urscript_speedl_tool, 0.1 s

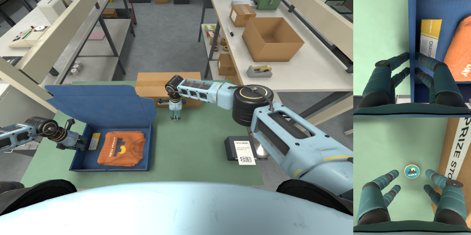R -4 634 393, 1 100 0, 1 0 100, 52, tips 19 -34 131, 19 34 131, -19 34 131, -19 -34 131. L -486 644 204, 0 100 0, 100 0 0, 4, tips 19 10 131, 19 -10 131, -19 -10 131, -19 11 130. Base. Head 0 60. Camera 698, 0 87 50, 100 0 0

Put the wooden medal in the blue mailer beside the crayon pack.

speedl(in_tool([0.000, 0.000, 0.000, 0.00, 0.00, 0.00]), a=5) # right
rq_move(137) # right
set_thumb([0.000, 0.000, 0.000]) # right
set_index([0.000, 0.000, 0.000]) # right
set_middle([0.000, 0.000, 0.000]) # right
set_ring([0.000, 0.000, 0.000]) # right
speedl(in_tool([0.000, 0.000, 0.000, 0.00, 0.00, 0.00]), a=5) # left
rq_move(255) # left
set_thumb([0.000, 0.000, 0.000]) # left
set_index([0.000, 0.000, 0.000]) # left
set_middle([0.000, 0.000, 0.000]) # left
set_ring([0.000, 0.000, 0.000]) # left
set_base([0.000, 0.000, 0.00])
set_head([0.00, 0.00])
